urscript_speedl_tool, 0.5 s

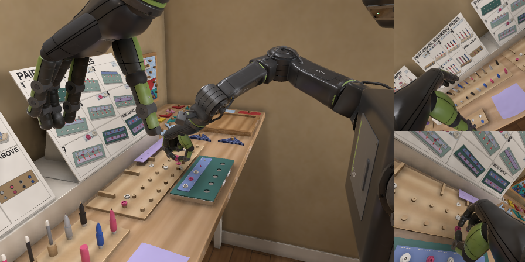R -57 386 803, 0 100 0, -81 0 59, 2, tips 18 34 106, 19 57 108, 7 44 66, -10 42 59, -22 41 53. L -105 108 334, 0 100 0, 94 0 -33, 96, tips 15 12 123, 21 -106 124, 4 -106 125, -13 -107 122, -28 -104 102. Base. Camera 435, 0 34 94, 100 0 0

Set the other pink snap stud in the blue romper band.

speedl(in_tool([-0.114, -0.060, 0.007, 0.01, 0.00, 0.12]), a=5) # right
rq_move(255) # right
set_thumb([0.000, 0.000, 0.000]) # right
set_index([0.000, 0.000, 0.000]) # right
set_middle([0.000, 0.000, 0.000]) # right
set_ring([0.000, 0.000, 0.000]) # right
set_little([0.000, 0.000, 0.000]) # right
speedl(in_tool([0.001, 0.000, 0.000, 0.00, 0.00, 0.00]), a=5) # left
rq_move(0) # left
set_thumb([0.000, 0.000, 0.000]) # left
set_index([0.000, 0.000, 0.000]) # left
set_middle([0.000, 0.000, 0.000]) # left
set_ring([0.000, 0.000, 0.000]) # left
set_little([0.000, 0.000, 0.000]) # left
set_base([0.000, 0.000, 0.000])
